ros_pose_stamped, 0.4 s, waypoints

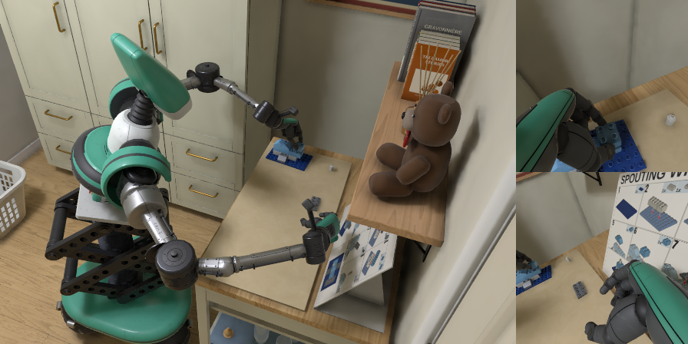R 596 -341 136, -16 80 -58, 98 21 1, 29, tips 15 16 124, 15 77 125, 6 44 74, -10 40 66, -22 39 59. L 673 80 84, 37 -30 -88, -60 -80 1, 14, tips 14 -26 124, 16 -66 125, 7 -45 63, -10 -43 56, -22 -42 50. Base. Camera 219 -1163 1057, 18 74 -65, 98 -20 5
right_pose: {position: {x: 0.5961, y: -0.3408, z: 0.1359}, orientation: {x: -0.559, y: -0.691, z: -0.292, w: 0.353}}
right_gripper: {position: 0.0290}
right_thumb: {thumb_x: 0.0155, thumb_y: 0.0163, thumb_z: 0.1241}
right_index: {index_x: 0.0149, index_y: 0.0770, index_z: 0.1254}
right_middle: {middle_x: 0.0061, middle_y: 0.0436, middle_z: 0.0740}
right_ring: {ring_x: -0.0098, ring_y: 0.0400, ring_z: 0.0661}
right_little: {little_x: -0.0217, little_y: 0.0392, little_z: 0.0592}
left_pose: {position: {x: 0.6727, y: 0.0797, z: 0.0842}, orientation: {x: 0.920, y: -0.307, z: 0.230, w: 0.084}}
left_gripper: {position: 0.0139}
left_thumb: {thumb_x: 0.0144, thumb_y: -0.0262, thumb_z: 0.1235}
left_index: {index_x: 0.0160, index_y: -0.0657, index_z: 0.1248}
left_middle: {middle_x: 0.0066, middle_y: -0.0446, middle_z: 0.0629}
left_ring: {ring_x: -0.0100, ring_y: -0.0432, ring_z: 0.0558}
left_little: {little_x: -0.0219, little_y: -0.0417, little_z: 0.0504}
base: {forward: 0.0000, left: 0.0000, turn_left: 0.000}

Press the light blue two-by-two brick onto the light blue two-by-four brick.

right_pose: {position: {x: 0.5968, y: -0.3403, z: 0.1357}, orientation: {x: -0.559, y: -0.691, z: -0.292, w: 0.353}}
right_gripper: {position: 0.0632}
right_thumb: {thumb_x: 0.0144, thumb_y: -0.0091, thumb_z: 0.1244}
right_index: {index_x: 0.0148, index_y: 0.1027, index_z: 0.1248}
right_middle: {middle_x: 0.0059, middle_y: 0.0436, middle_z: 0.0736}
right_ring: {ring_x: -0.0099, ring_y: 0.0400, ring_z: 0.0663}
right_little: {little_x: -0.0215, little_y: 0.0392, little_z: 0.0592}
left_pose: {position: {x: 0.6728, y: 0.0793, z: 0.0841}, orientation: {x: 0.920, y: -0.307, z: 0.229, w: 0.084}}
left_gripper: {position: 0.0000}
left_thumb: {thumb_x: 0.0200, thumb_y: -0.0645, thumb_z: 0.1059}
left_index: {index_x: 0.0223, index_y: -0.0272, index_z: 0.1046}
left_middle: {middle_x: 0.0066, middle_y: -0.0446, middle_z: 0.0628}
left_ring: {ring_x: -0.0101, ring_y: -0.0434, ring_z: 0.0556}
left_little: {little_x: -0.0215, little_y: -0.0417, little_z: 0.0503}
base: {forward: 0.0002, left: 0.0001, turn_left: 0.001}
